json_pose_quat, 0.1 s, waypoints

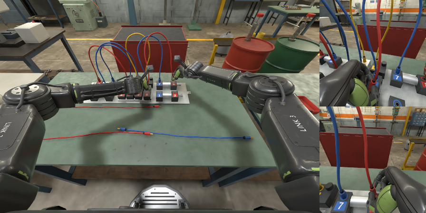R 743 -80 76, 21 54 -82, 96 -27 7, 3, tips 18 34 107, 18 58 108, 6 45 62, -11 43 56, -22 42 51. L 648 71 78, 38 -46 -80, -82 -57 -7, 3, tips 18 -33 107, 18 -58 108, 7 -45 62, -10 -43 55, -22 -42 51. Base. Head 0 49. Camera 104 0 528, 66 0 -75, 0 -100 0
{"right": {"position": [0.743, -0.080, 0.076], "rotation": [0.156, -0.752, -0.585, -0.260], "gripper": 0.003, "thumb": [0.018, 0.034, 0.107], "index": [0.018, 0.058, 0.108], "middle": [0.006, 0.045, 0.062], "ring": [-0.011, 0.043, 0.056], "little": [-0.022, 0.042, 0.051]}, "left": {"position": [0.648, 0.071, 0.078], "rotation": [0.117, 0.836, -0.450, 0.291], "gripper": 0.003, "thumb": [0.018, -0.033, 0.107], "index": [0.018, -0.058, 0.108], "middle": [0.007, -0.045, 0.062], "ring": [-0.010, -0.043, 0.055], "little": [-0.022, -0.042, 0.051]}, "base": [0.000, 0.000, 0.000], "head": [0.001, 0.850]}

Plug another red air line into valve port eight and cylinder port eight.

{"right": {"position": [0.744, -0.074, 0.075], "rotation": [0.156, -0.757, -0.580, -0.257], "gripper": 0.000, "thumb": [0.019, 0.043, 0.102], "index": [0.020, 0.050, 0.104], "little": [-0.022, 0.043, 0.050]}, "left": {"position": [0.651, 0.066, 0.077], "gripper": 0.000, "thumb": [0.018, -0.042, 0.103], "index": [0.020, -0.049, 0.103], "ring": [-0.010, -0.043, 0.054]}}
